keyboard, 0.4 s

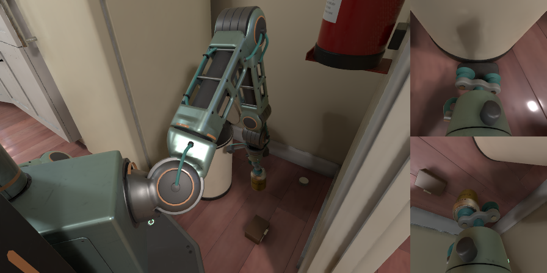R 158 657 629, 11 98 16, -26 -13 96, 0. L -134 855 656, 63 69 35, 42 8 -90, 40. Camera 869, -3 62 78, 100 5 0

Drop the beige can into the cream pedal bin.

R> a37 r86 s6 k1 q2 l5
